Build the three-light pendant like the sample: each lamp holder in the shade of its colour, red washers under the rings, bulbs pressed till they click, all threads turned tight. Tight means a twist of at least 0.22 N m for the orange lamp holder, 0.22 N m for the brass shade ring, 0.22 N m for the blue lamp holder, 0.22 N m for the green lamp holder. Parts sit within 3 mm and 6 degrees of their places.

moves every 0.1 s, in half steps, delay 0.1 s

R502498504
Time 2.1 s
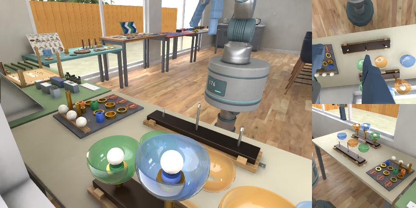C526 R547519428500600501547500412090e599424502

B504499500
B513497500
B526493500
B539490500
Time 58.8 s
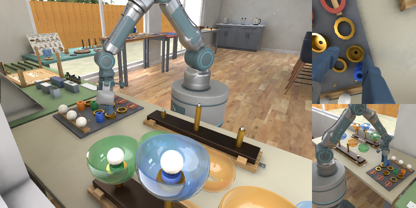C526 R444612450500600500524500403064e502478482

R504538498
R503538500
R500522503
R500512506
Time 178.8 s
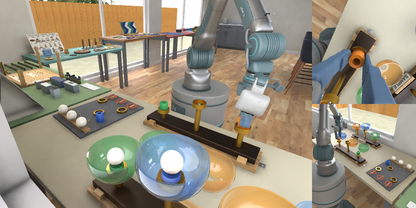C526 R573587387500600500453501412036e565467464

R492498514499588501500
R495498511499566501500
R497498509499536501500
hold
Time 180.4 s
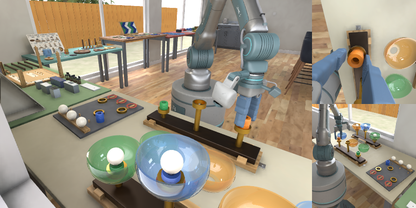C526 R571588388500600500420500441046e564467465

R517498491499396501500
R520496494499396501500
R520496500500396500500
R520498502500394500500
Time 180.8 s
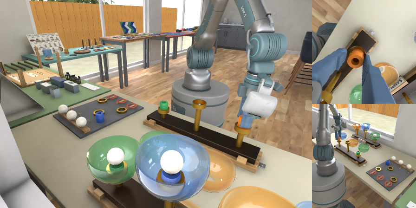C526 R575588386500600500484500401046e566468464

R519498507500394500500
R519498510500394500500
R517498514500396500500
R514498517500396500500
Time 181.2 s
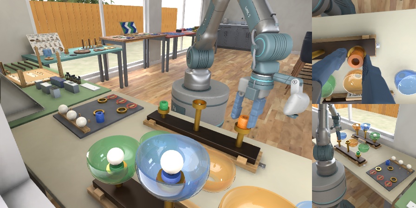C526 R578588387500600500560500420046e567468464

R510496518500394500500
R507496518500394500500
R505498521500396500500
R502498521500396500500
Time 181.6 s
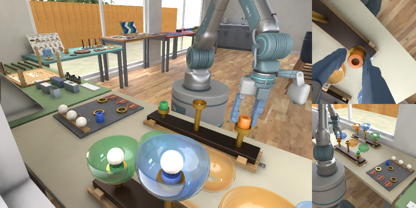C526 R580588391500600500599500488046e568466466

R498496520500394500500
R493498521501394501500
R490498519501396501500
R488498516500396500500
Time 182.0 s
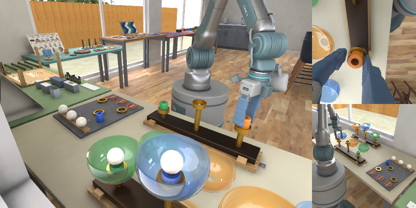C526 R579588395500600500578500562046e567465469

R483498512500394500500
R482496510499394501500
R482496505500396503500
R482498502500396503500
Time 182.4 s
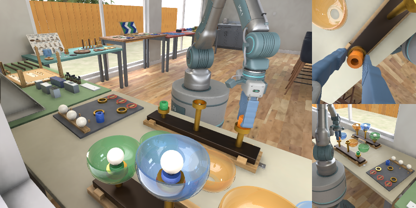C526 R576588397500600500510500600046e566464471

R483498498500394500500
R484498496500398500500
R489496492499416501500
R494498492500436503500
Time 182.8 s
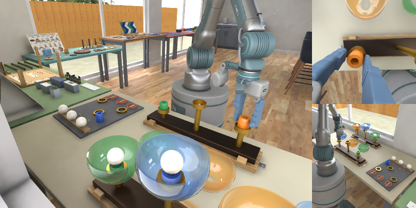C526 R572588395501600500438500578046e564464470

R498498496500464503500
hold
R502496504
hold
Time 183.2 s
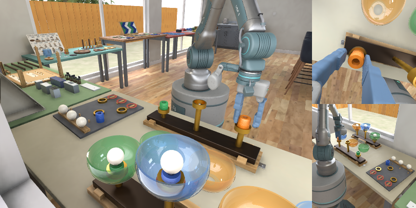C526 R572588394499600500422499562046e564465469

R500498503500500500481
hold
hold
hold
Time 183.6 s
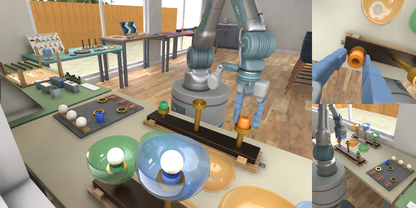C526 R571588394500600500422499562039e564465469

hold
hold
R500496506499504499500
R503496508499526499500
R507496510499550499500
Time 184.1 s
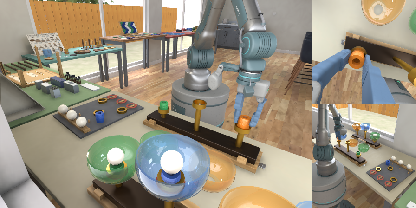C526 R572588394499600500423499563036e564465469

R510496513499576499500
R514496511499596499500
R516496510499604499500
R517496505499606499500
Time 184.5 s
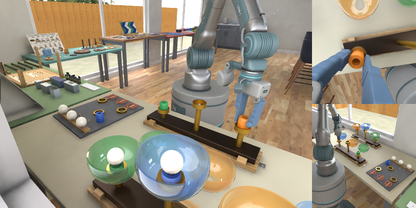C526 R574588395499600500466499594036e565464470

R517496502499606499500
R517496500497606497500
R515496495497606497500
R514496494499606499500
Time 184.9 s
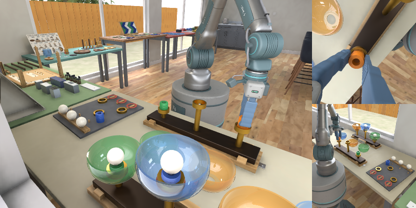C526 R577588395499600501543500590036e567465470

R511496491499606499500
R508496489497606500500
R505496486497606500500
R503496486497606500500
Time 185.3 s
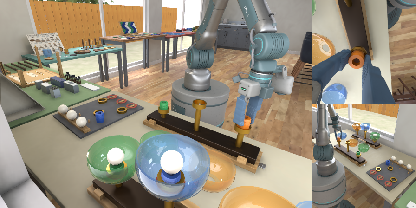C526 R580588393500600501595500532036e568466467

R498496487497606500500
R495496487497606500500
R491496489497606500500
R490496490497606500500
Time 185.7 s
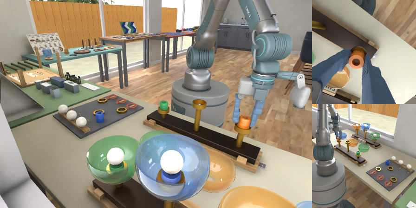C526 R579588389500600501589500454036e567467465

R487496493499606501500
R484496496499606501500
R484496499499606501500
R483496503499604501500
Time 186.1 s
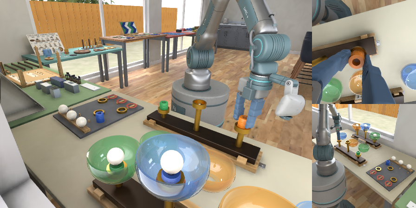C526 R577588387501600501528501404036e566468464

R483496506499604501500
R483496509499606501500
R485496513499606501500
R488496513500600500500
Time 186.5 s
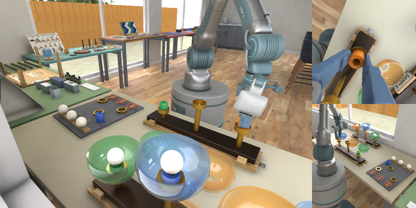C526 R573588387501600500451500413036e565467464

R492496514500584500500
R493496513500564500500
R497496509500534500500
R500496506500510500500
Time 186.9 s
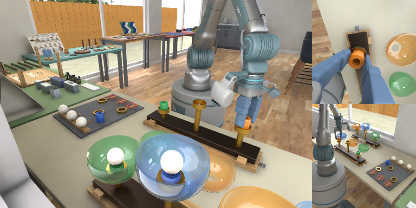C526 R571588389500600500408500460036e564466466

hold
hold
R499496504500498500510
hold
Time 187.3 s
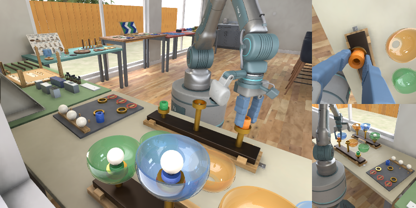C526 R571588389500600500407500464036e564466466

hold
hold
hold
R499496501
R499496499500488500500
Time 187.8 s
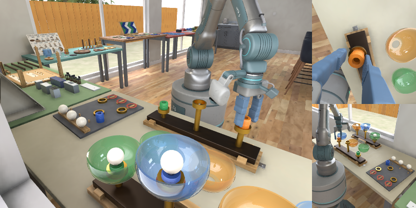C526 R571588390500600500407500464046e564466466

R500496494499466501500
R505498491499438501500
R511498491500412500500
R514498491500398500500
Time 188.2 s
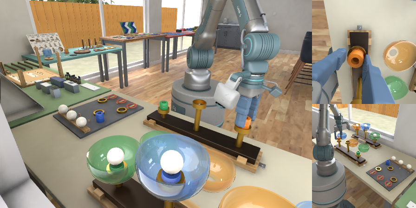C526 R571588388500600500425500434046e564467465

R518496493499394501500
R520496497499394501500
R521498501500396500500
R518498504500396500500
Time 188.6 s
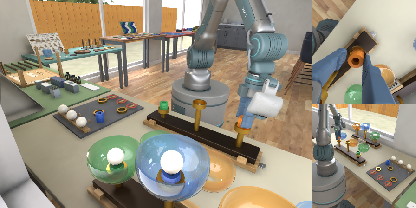C526 R575588386500600500494500400046e566468464

R519498507500394500500
R519498512500394500500
R516498515500396500500
R512496517500396500500
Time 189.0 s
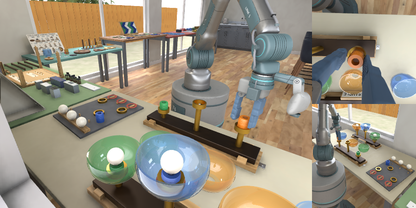C526 R579588387500600500568500426046e567468464

R509496520500396500500
R508498521500394500500
R505498521500394500500
R498498520500396500500
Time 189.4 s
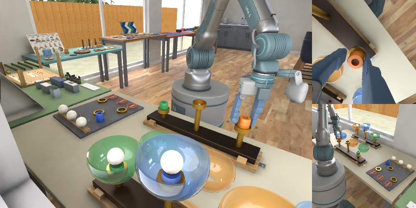C526 R581588391500600500600500497046e568466466

R495498520499396501500
R492496520499394501500
R489496517501394501500
R485498513501396501500
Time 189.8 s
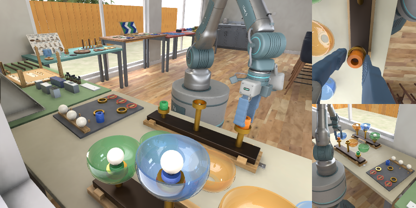C526 R579588395500600499572500570046e567465470

R485498510501396501500
R483498509500394503500
R482498505499394501500
R480496500500394500500
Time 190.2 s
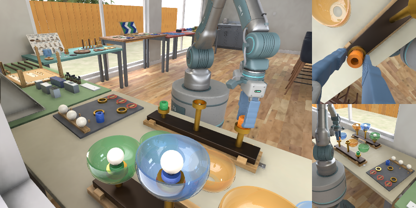C526 R575588397500600500500500600046e566464471

R482496496501396501500
R487498493500406503500
R493498493499424501500
R497498494500450500500
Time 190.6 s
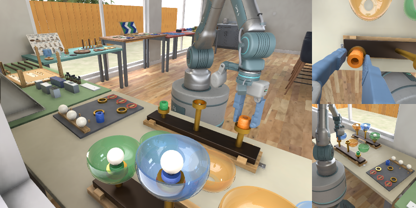C526 R572588395500600500433500574046e564464470

hold
R501498501499496501500
hold
R500496503
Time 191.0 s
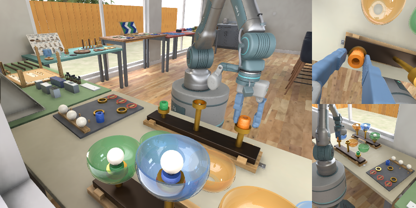C526 R572588394500600500422500563046e564465469

R500496503500502500481
hold
R501498501500500500500
hold
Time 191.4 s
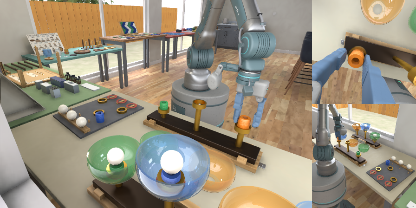C526 R572588394500600500423500563046e564464469

R500498503
hold
hold
hold
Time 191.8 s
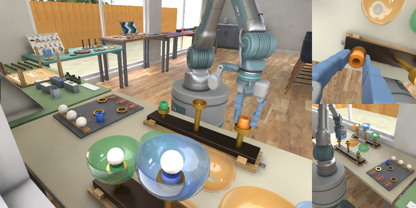C526 R572588394500600500422500563037e564465469

R500496506500512500500
R503496508500536500500
R507498510499564499500
R512498511499588499500
